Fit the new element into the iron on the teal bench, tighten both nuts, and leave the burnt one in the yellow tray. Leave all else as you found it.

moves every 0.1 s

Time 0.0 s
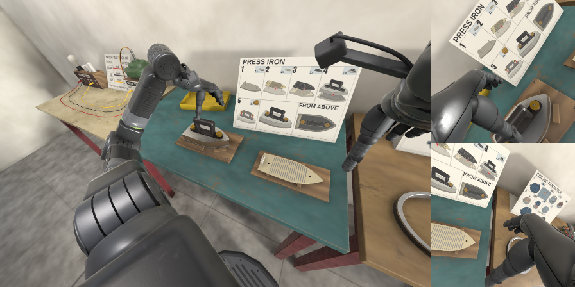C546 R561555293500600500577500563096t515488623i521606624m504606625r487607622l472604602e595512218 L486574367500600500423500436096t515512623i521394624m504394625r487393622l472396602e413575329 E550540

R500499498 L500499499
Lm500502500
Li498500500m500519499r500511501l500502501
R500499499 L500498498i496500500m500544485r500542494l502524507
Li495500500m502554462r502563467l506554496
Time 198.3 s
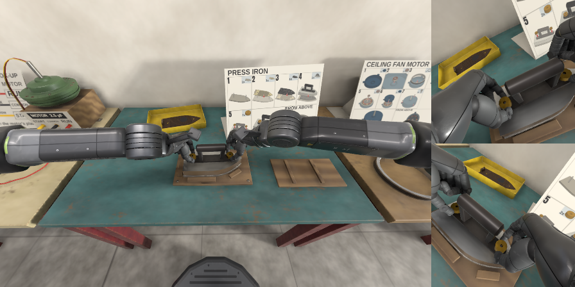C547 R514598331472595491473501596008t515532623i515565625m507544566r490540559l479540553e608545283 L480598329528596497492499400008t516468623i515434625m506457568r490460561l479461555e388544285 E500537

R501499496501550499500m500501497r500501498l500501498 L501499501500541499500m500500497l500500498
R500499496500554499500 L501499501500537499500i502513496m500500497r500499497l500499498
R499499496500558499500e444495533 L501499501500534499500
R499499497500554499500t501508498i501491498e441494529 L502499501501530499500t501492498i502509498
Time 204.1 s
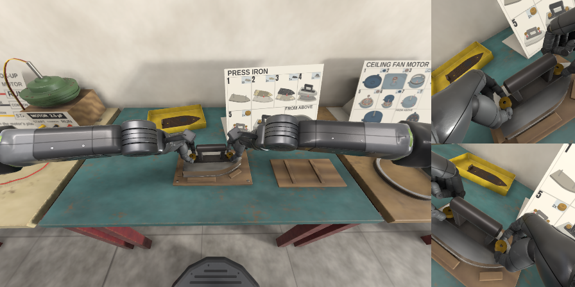C546 R514599331471596495487501599008t515531624i516565626m506544567r490540560l479540554e607544284 L479599329527596494480500402009t516468623i516434625m507456564r490459557l479459552e386543283 E500537

R500499496500553499500t502512497m500500497r500501497l500501498 L501499501500537499500
R499499496500557499500 L501499501500534499500m500500499r499499499l500499499
R499499496501556499500t501510497i501489497 L501499501500531499500t501491498i501510497
R499498497501540499500t500504499i500496499m500500501r500500501e455497520 L502499500500523499500t500497499i500504499r500499500l500501500
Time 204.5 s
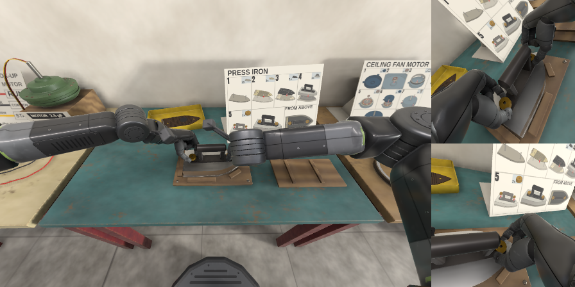C546 R514599330476595517559501581009t515530624i516564625m506544564r490541557l478540552e588545296 L479599329522596481436500423009t515469624i515435625m507455563r490458556l478458551e385544282 E500537

Rt500500499i500501500l500499501 Lt500500499i500499500m500500501r501501501l500501501
R502499500499486500500t500499500i500501500r500499501e514491494 L501499498501494500500t500500499i501498500e499494498
R503499501499459500500t501499500i500502500m500500501 L500499497500478501500t500501500i501498500
R503499501500445500500t501498500i500502500 L500499497500469501500e496495496
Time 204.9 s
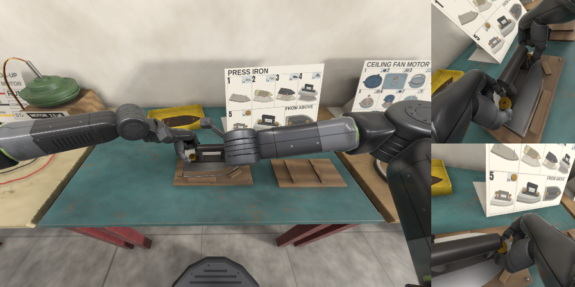C547 R514599330475596514551501586012t515528624i516566626m506544565r490540559l478540553e591542295 L480599329523596482439500421012t515470623i516432625m507455564r491458557l478459552e385542281 E500537

R502499501500441500500t500498500i500502500 L500499497500464500500i500499500
R501499501500445501500 L500499498500461500500e506508507
R500498501500451501500 L500498498501459500500
R500498502500457501500r500500501 L501499498501454500500
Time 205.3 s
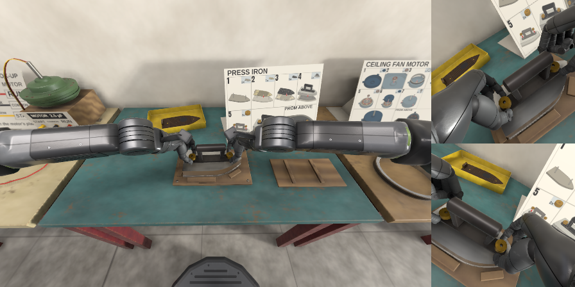C546 R514599330473596492478502597015t515527624i516569626m506544566r490540559l478539553e607542284 L479599329528596496488499401014t515471624i516431625m507455564r491458557l478459552e386544284 E500537

R500498502501461501500m500500501l501500501 L501499497501448500500e539501533
R499497502501464502500t500504500i499497500m500500508r500501507l501500506 L502499497500444500500t500501500i499499500m499501511r499501509l501502508
R499497502500467502500i500495499 L502498497500441500500t501497500i500504500m499501510r499501508l501502507e562502538
R499498501500474502500t501508498i501490497m500500503r500501502l500500502 L503498496500452501500t500500501i499501501m500500508r500501507l501501506
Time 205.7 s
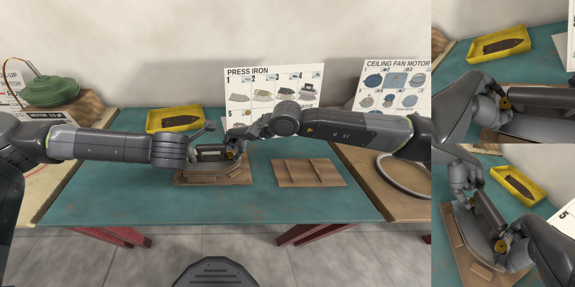C547 R514598331479596480433501574011t515529624i515567626m506543572r490540564l479539558e608543283 L479598329524595517560499420013t515472624i515431625m506457572r490460564l479461558e405545296 E500537

R499499499501483501500t501513496i502485496m500500497r500500497l500500497e496515504 L502499497500472502500t500502500i500504500r500500502e534497516
R499499498501499500500t501513496l501500497 L499500498499502501500t500499500i500502499e501486499
R500498497500516500500m500500497r500500497l501501498 L498499500499532500500t501493499i501508498m500500499r500500499l500500499e468485483
R500499497500528499500m500500497r500500497l501501498e505489495 L497499500500551500500t501487497i501513497m500500497r500500497l500500497
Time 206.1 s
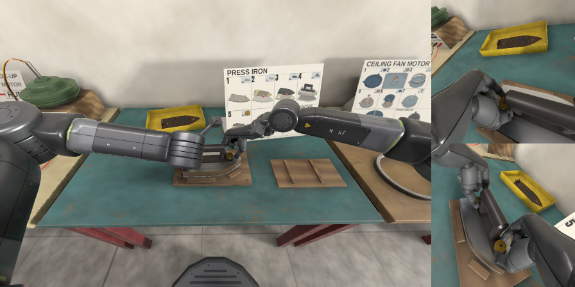C547 R513599331479596479429500571008t515531624i515565625m506543569r490540561l479540556e607545283 L479599329523596518563500423011t515470624i515433625m507456574r490460566l479461559e407542297 E500537

R500499497500534499500t501511497m500500497l500500498 L498499501500557500500t501487496i502515496l501500497
R501500496500537499500m500500497r500500497l500500498e500500500 L499499501500555500500m500500497r500500497
R501500496500540500500e493510506 L499499501500550500500m500500497r500500497l501499498
R501500497500545500500m500500497l500501498 L500499501500546500500m500500497l500500498
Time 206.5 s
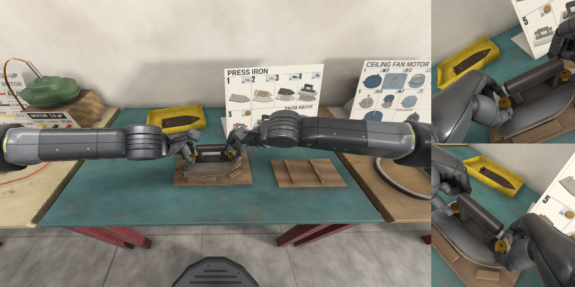C547 R514599330472596491473501596008t514532623i515565625m507543566r491540558l479540553e608545283 L480599329528596497492500400009t516468624i515434625m507456570r490460562l479461556e388542285 E500537

R500499497500550500500m500501498r499501498 L500499501500541499500t499488497m500500497r500500497l500500498
R499499496500556500500 L500498501500538499500m500500497l500500498
R499499496501558499500e443495533 L500498501500534499500m500500497r500499497l500499498
R499499497501555499500t501508498i501491498m500501499r500501500l500501499e440494529 L501498501500530499500t500492498i502510498r500500498l500500499
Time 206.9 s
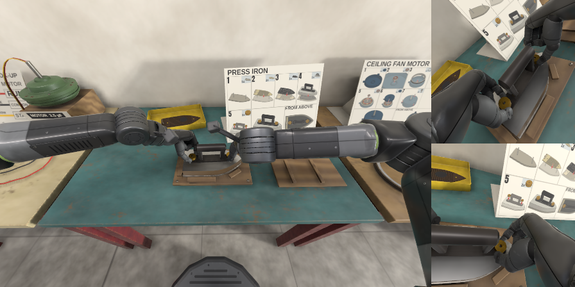C547 R514598330473595513546501589009t515531624i516565625m507544564r490541557l479541552e593545294 L479598329523596483442499418009t516468624i515434625m507456566r490460559l479460553e384542281 E500537

R499498498501536498500t500502499i500498499m500500499r501500500l500501500 L501498501500521499500t500498499i500503499m500500501r500500501l500500501
R500499498500517499500t501500500i500501500m500499500l500500501e479495508 L501498500500511499500t500501500i500499500m500500502
Rt501499500i500502500m500499501r500499500l500499501 Li500499500
Rt501498500i500502500 Lt499501500i500498500
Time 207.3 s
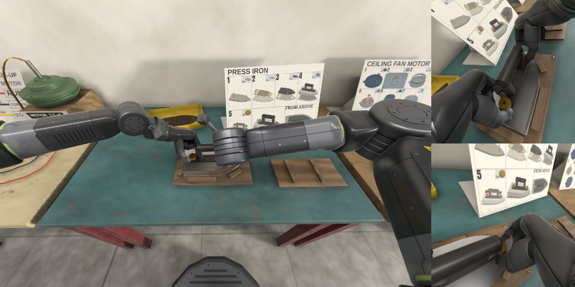C547 R514598330479596521572500569011t514529624i515567625m507544563r491541557l478541552e583543298 L480598329520596479427500431011t516470624i515432625m507456567r490460560l479460554e386544282 E500537

Ri500502500
hold
hold
R501499500500486500500t500498500m500500505r500499502l501499502 L501499499500492500500
R502499501500464500500m500500506r500500505l501498503 L501500499500480500500
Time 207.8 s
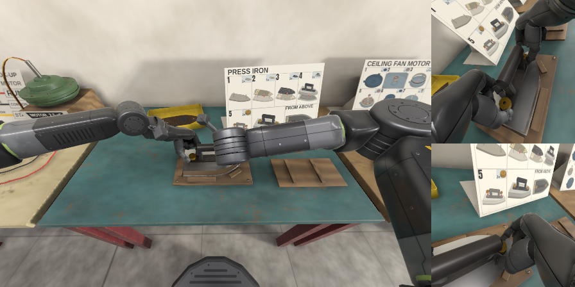C547 R514598330479596520568500573014t515527624i515568625m507544565r490540557l478540552e584543297 L480598329521596479430500429013t516471624i515431625m507456567r490460560l478460554e385543282 E500537

R503499501500447500500t500498501m500499507r500500504l501499505 L501500497500471501500i500501500
R503498501500441501500m500500505r500500503 L501499496500466501500e501498500
R502498501500444501500m500499503r500500502l500500503 L501499497500462500500t500502500m500500502r500500501l500500501e504508505
R501498502500450501500m500500502r500500502e530494477 L500499498500459500500r500500502l500500502
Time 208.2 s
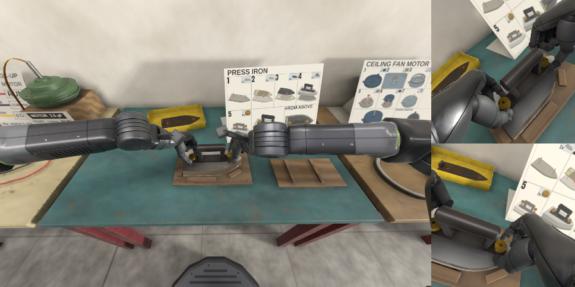C546 R514599330472596498499501600016t515525625i515569625m507543572r490540562l479539557e604543286 L479599329527596490469499405013t516472624i515432625m507456568r490460560l478460554e385543282 E500537

R500499502500456501500m500501502r500500502l500500502 L500499498501456500500t500502500m500500502
R499497502501461502500r500500502 L500498498501451500500
R499498502501465502500t500505500i499497500r500500503 L501499497500447500500t500497500i500503500m499500505r500500505l501501504
R499498502501467502500t500503500i499500500 L502499496500444500500r500500504e556502537
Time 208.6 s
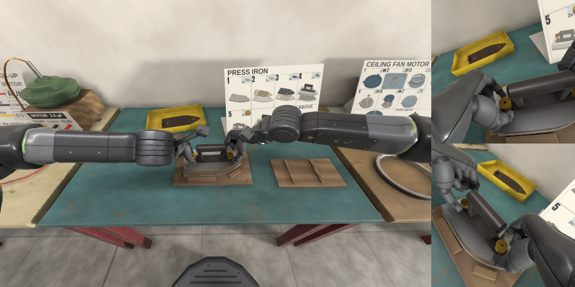C546 R514599331476596483445501583015t515526625i515569626m507544574r490540565l479539559e609541283 L480599329528595510535500406014t516473624i515432625m507456571r490460563l479461557e397545292 E500537

R499498501500470501500t500506499i500495499m500500499r500501500 L503499496500447501500t500492498i501507498m500500501r500500501l500500501e559502533
R499498500500480501500t501510497i502489497m500500497r500500497l500500498 L502499497500464502500t500488497i501512497m500500497r500500497l500500497e542499521
R499499498500492500500t501515496i502485496l501500497e499513502 L500500498500488501500t501488496i501513496l501500497
R500498497501510500500t501513496m500500497r500500497 L498500499499520501500t502489497i502514496m500500497r500500497l501499497e481492491
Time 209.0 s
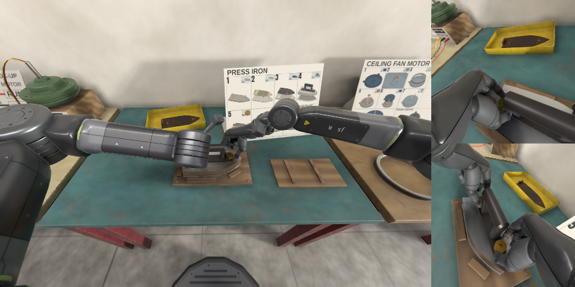C547 R513599331481595477423500564008t515531624i515566625m507544572r490540564l479539558e606546284 L480598329519595523576500435009t514469623i515434625m506456571r491460563l479461557e412544300 E500537

R500498497501524499500m500500497r500500497l501501497 L497500499499545501500m500500497r500500497
R500499497500532499500m500500497r500500497e505492495 L497499500499556500500m500500497l500500498e443496465
R500499497500535500500m500500497r500500497l500500498 L498499501500556500500m500500497r500500497l500500498
R501499497500537500500m500500497r500500497l500500498 L499499501500551500500
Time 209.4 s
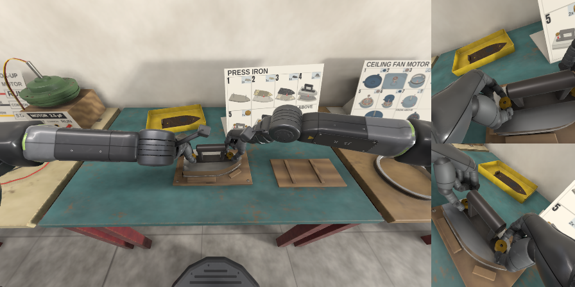C546 R514599331474596486454501589008t514532624i515566625m507544568r491540560l479540555e609544282 L480599329528596505517500402009t517469624i516435625m506456567r491460559l479460554e393543289 E500537

R501499497500540500500 L500500501500546500500t499489497m500500497r499499498l500499498e473499476
R500499497500545500500t502511497m500500497r499501498l500501498 L501499501500541499500
R500499497500551499500 L501499501500538499500
R499499497500556499500 L501499501500535499500m500499498r500499499l500499499
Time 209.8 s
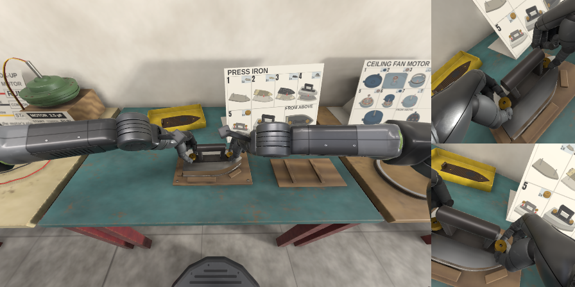C547 R514599330471596503515501599008t515531624i515565625m507544565r490541557l479541552e602544288 L480598329525596488459499409009t516469624i516435625m506456564r490459558l479459552e385542282 E500537

R499499497501558499500m500501498r500501499l500501499 L501499502500533499500
R499498497501548499500t501506498i501494498m500501499e447500525 L501499501500526499500t500494499i500506499m500499500
R500498498500528499500t500501500i500501500m500500501r500500501l500499500e466495513 L502499500500517499500t500499500i500499500m500501501r500501501l500501501
R501498500500499499500t501500500i500501500r500499501l500499501 L502499499501501500500t499500500
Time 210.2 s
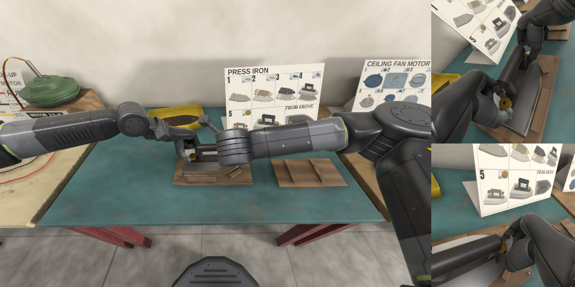C547 R514598330479595521571500570010t514530624i515566625m507545564r490541557l478541552e584544298 L480598329521596479429500430010t516470624i515435625m506455563r490459557l478459552e386544282 E500537

R503499501500468499500t501499500i500502500 L501499498501484500500t499501500i500498500
R503500501499448500500t501499500i500502500 L500499497500471501500i500498500
R503499501499442500500 L500499497500466501500t500500499
R502499502500444500500t500499500i500499500e545498470 L500499497500463500500e503506504
